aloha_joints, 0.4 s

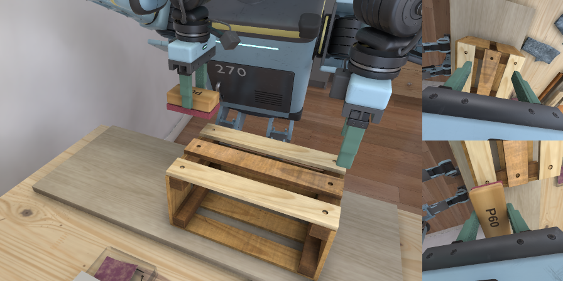R joints 152 22 -95 109 117 -87 -1, 414 -44 244, 0 0 -100, 100 -7 0, 51. L joints 144 48 -89 100 107 -103 -40, 505 253 259, 0 0 -100, 100 -7 1, 78. Torso joints 319. Base. Camera 945 181 538, -77 -27 -58, -34 94 2
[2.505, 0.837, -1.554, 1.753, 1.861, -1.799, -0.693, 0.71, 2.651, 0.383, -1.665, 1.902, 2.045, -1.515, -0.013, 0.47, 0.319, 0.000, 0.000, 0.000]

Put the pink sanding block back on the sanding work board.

[2.504, 0.837, -1.555, 1.752, 1.861, -1.799, -0.695, 0.71, 2.621, 0.591, -1.691, 2.241, 1.979, -1.450, 0.104, 0.38, 0.319, 0.000, 0.000, 0.000]
